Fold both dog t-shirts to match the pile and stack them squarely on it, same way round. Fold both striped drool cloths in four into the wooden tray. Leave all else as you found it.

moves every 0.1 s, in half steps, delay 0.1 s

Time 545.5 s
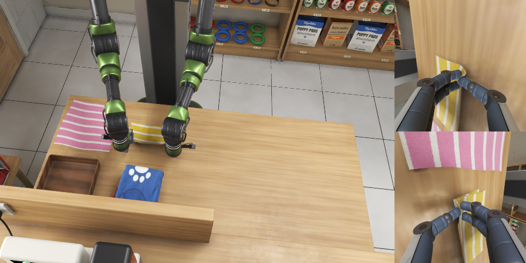C556 R435831459506583555509444583000t500493642i512508644m488508645e415755526 L487831454506583555491555417000t500506642i512494645m488493644e509757519

R501448512476500503500 L502446510474500502500
R501444512473500504500 L501444512472500501500
R501442512470500505500 L501442512471500503500
R501444512469500504500 L502444513471500503500
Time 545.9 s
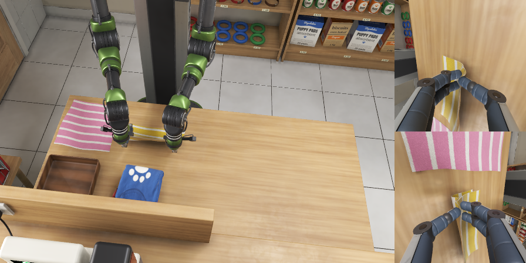C556 R435824460505589545509455589000t500493643i512508644m488508645e413758535 L487824455505590544490545411000t500506642i512494645m488493644e511759528

R501448512469500504500 L501446514469500504500
R501452512469500504500 L501452514469500504500
R501456512469500504500 L501456512467500503500
R501458514467500503500 L501458512467500503500
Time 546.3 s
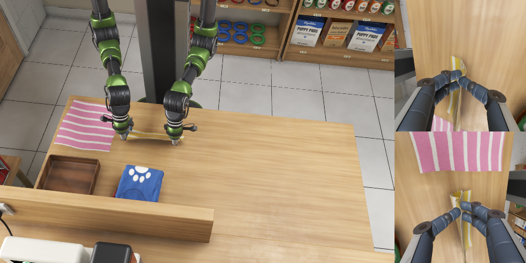C556 R435816461503596529510471595000t500493643i512508644m488508645e411761545 L487816456503596529490529405000t500506642i512494645m488493644e514761539

R501460514464500504500 L502460513464500504500
R501462514461500505500 L501462514461500505500
R501464514460500504500 L501464516461500506500
R501468516460500504500 L501468516459500505500
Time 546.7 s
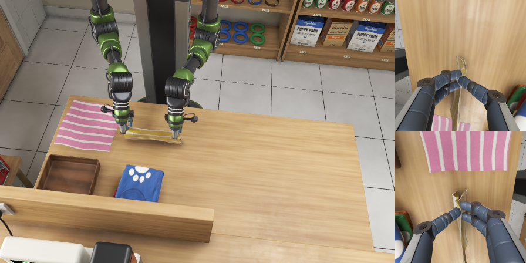C556 R435810463501599511511489599000t500493643i512508644m488508645e409762556 L487810457502599511490511401000t500505642i512494645m488493644e518762549

R501474516460500504500 L502474517460500504500
R501482516460500504500 L501482514460500504500
R501490514459500505500 L501490514460500504500
R501496514459500505500 L501496514460500504500
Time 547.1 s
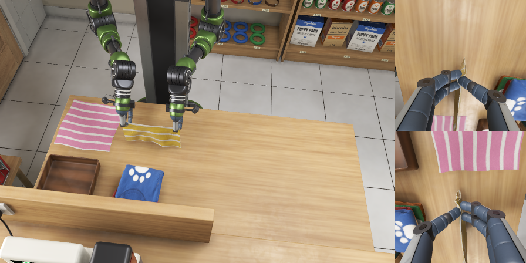C556 R435806464499599490511510599000t500493642i512508644m488508645e404761567 L487806459499599490490490401000t500505642i512494645m488493644e523761562

R501500514459500505500 L501500514459500505500
R501502516459500505500 L503502515459500505500
R501504516457500504500 L502504517456500506500
R501506516457500504500 L502506517456500506500
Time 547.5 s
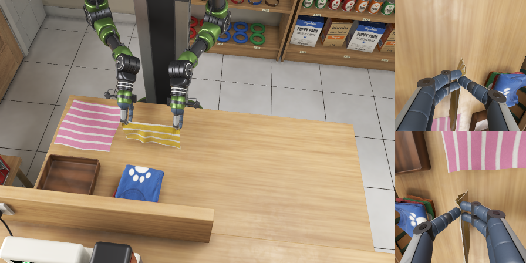C556 R436805466496595468511532594000t500493642i512508644m488508645e398760576 L488805460497595469491468406000t500505642i512494645m488493644e529758572

R501508514457498504500 L502508517457502504500
R501508514457498504500 L501510516457502504500
R501508512459498505500 L500510513460502504500
R501510512461500505500 L500510513464502504500
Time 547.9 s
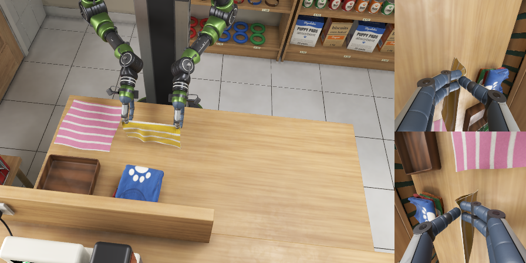C556 R436806467494585448509552585000t500493642i512508644m488508645e392758582 L488806462495585448492448415000t500505642i512494645m488493644e536754579

R500508509467500503500t500514493 L500508509469500504500
R501506507471500503500 L500506509471500503500
R502504505478500502500 L499502506478500502500
R500502504486500501500 L498502504483502502500
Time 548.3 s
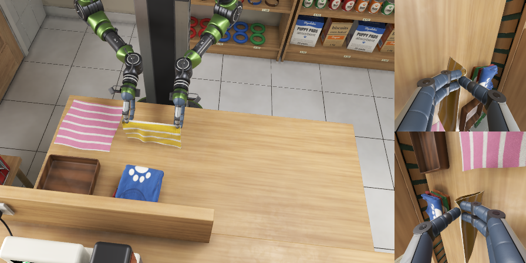C556 R436807469493574433508567574000t500493642i512508644m488508645e387756583 L488808463494575434493433426000t500505642i512494645m488493644e540753581

L499500502
R499500502496500500500
hold
hold
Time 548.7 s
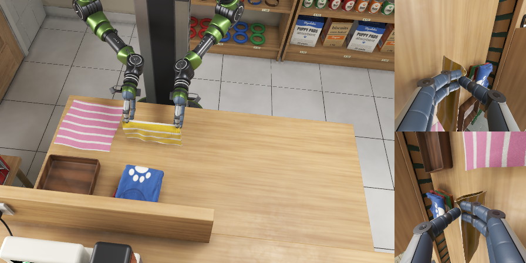C556 R436808469493570429508572569000t500493642i512508644m488508645e386756583 L488808464492570429493428431000t500505642i512494645m488493644e542752581

hold
hold
hold
hold
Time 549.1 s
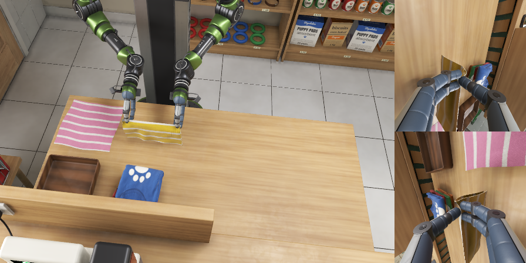C556 R436808469493569428508572569000t500493642i512508644m488508645e386756583 L488808464492569428493428431000t500505642i512494645m488493644e542752581

L500500500
hold
hold
hold
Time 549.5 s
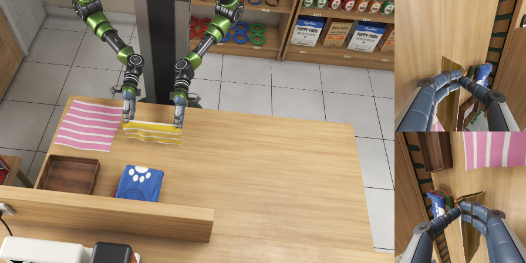C556 R436808469493569428508572569000t500493642i512508644m488508645e386756582 L488808464492569428493428431000t500505642i512494645m488493644e542752581

hold
hold
hold
hold
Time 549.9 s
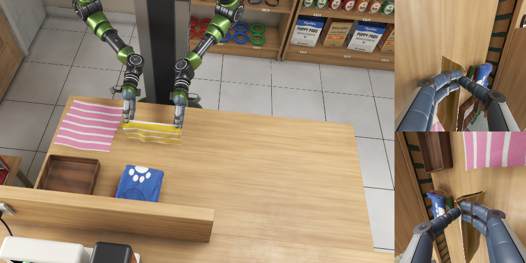C556 R436808469493569428508572569000t500493642i512508644m488508645e386756582 L488808464492569428493428431000t500505642i512494645m488493644e542752581

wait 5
L502500501
R500502504 L501502503
R501506507 L502506505
R501512512 L501512512
R501518516 L502518517
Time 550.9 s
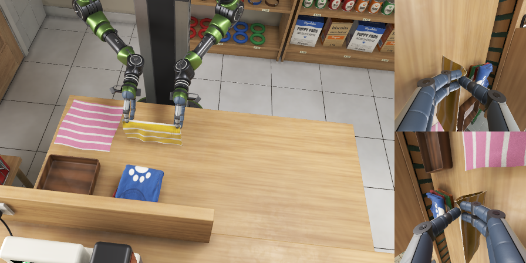C556 R436808469493569428508572569000t500493642i512508644m488508645e386756582 L488808464492569428493428431000t500505642i512494645m488493644e542752581

R502522522 L502522522
R503526524 L503524524
R502526526 L504526527
R502526526 L504526527
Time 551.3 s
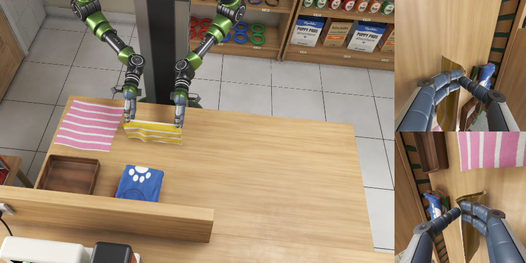C556 R436812472493569428508572569000t500493642i512508644m488508645e385756582 L488812467492569428493428431000t500505642i512494645m488493644e543752581

R502524526 L504526527
R502524526 L502524526
R503522529 L504524527
R502522530 L503522529
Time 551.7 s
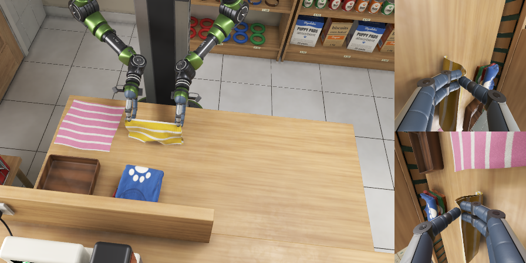C556 R437815476493569428508572569000t500493642i512508644m488508645e383756581 L489816471492569428493428431000t500505642i512494645m488493644e546751580

R502522530 L502522530
R502522530 L504522531
R503524529 L505522530
R503524529 L503524529
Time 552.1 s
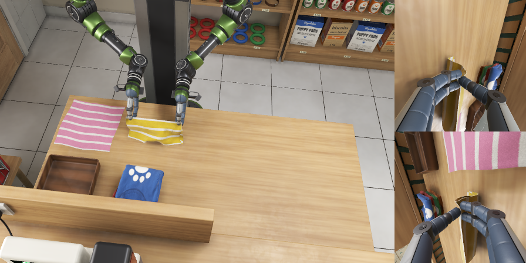C556 R437819481493569428508572569000t500493642i512508644m488508645e380755579 L489819475492569428493428431000t500505642i512494645m488493644e550751578

R501526528 L504526527
R501528528 L504528527
R502530526502500501500 L504530527503500499500
R504532527 L504532527
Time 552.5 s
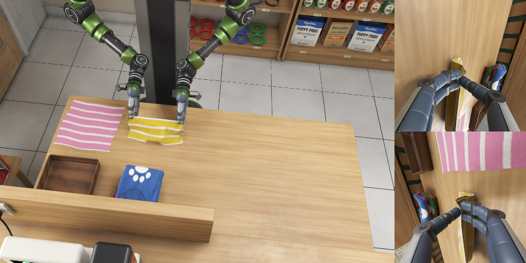C556 R438823485493569428508572569000t500493642i512508644m488508645e379755577 L490823480492569428493428431000t500505642i512494645m488493644e553750575

R504534527504500500500 L504534527
R502534526 L502534526503500499500
R501532523504500500500 L503532524504500500500
R500528521504500500500 L502528522
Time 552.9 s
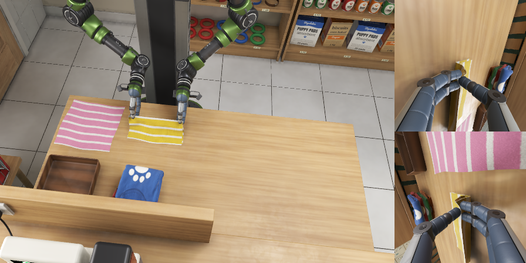C556 R438828489493570429508571570000t500493642i512508644m488508645e378756574 L490828484492570429492429430000t500505642i512494645m488493644e556750571

R501522516 L502522517
R501516512 L501516512503500499500
R501510507
hold
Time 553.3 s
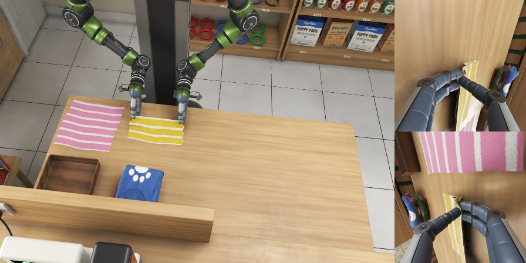C556 R438832491493572431508570571000t500493642i512508644m488508645e378756572 L490832486492572431492430429000t500505642i512494645m488493644e557751567

hold
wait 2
R499500502504500500500 L501500503504500500500
R499500502510500498500t500512494i500491496m500489495 L501500503510500498500t500487494
R500500504517500498500t500508497i500493498m500492497 L501502503517498498500t500492497i500507497m500507498
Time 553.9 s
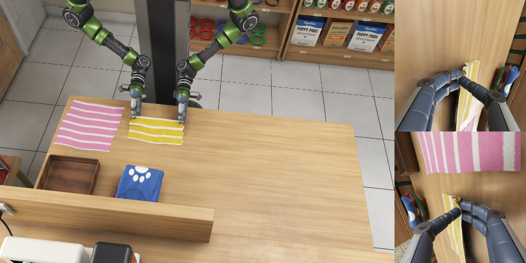C556 R438832492493572431508570571000t500493642i512508644m488508645e378756572 L490832486492572431492431428000t500505642i512494645m488493644e557751567

R500500504524500497500t500507497i500495498m500494497 L502502505524498497500t500503501i500497500m500498500
R499502506533500497500t500503499i500497499m500497499 L501502507531500496500t500511503i500491502m500492502
R501502507539500495500t500496501i500503500m500503500 L503502508539500495500t500511504i500491502m500492502
R501500507541500495500t500488503i500510502m500510502 L501500507543500496500t500513503i500489502m500489502
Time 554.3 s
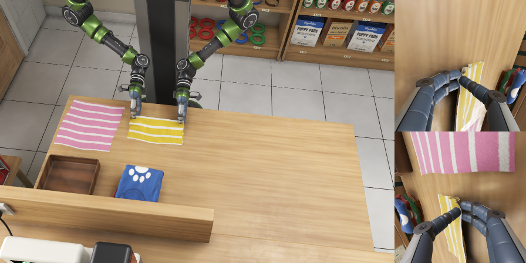C556 R438833493493579439508561579000t500492643i512509645m488508645e378755575 L491833487494579439492439421000t500508643i512491645m488491645e556750571

R502498510544500494500t500490503i500508502m500508502 L498498508543500496500t500506501i500494501m500495501
R503496508541500495500t500488501i500511501m500511501 L496496507540500496500t500507500i500493500m500493500
R503496508537500495500t500495500i500504500m500505500 L497494505535502498500t500503500i500497500m500497500
R502496505530498495500t500494500i500506500m500506500 L498494504528502499500t500504500i500496500m500496500
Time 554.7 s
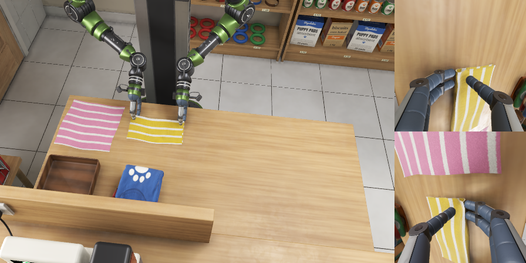C556 R438833494495591459510541590019t500481645i512517647m488517647e379755580 L491833489497591459491459409022t500520646i512481647m488482647e552750578

R503496504520498497500 L500496504522502498500m500497500
R502498501513498498500
Rt500499500i500501500 L499498502507500499500
hold
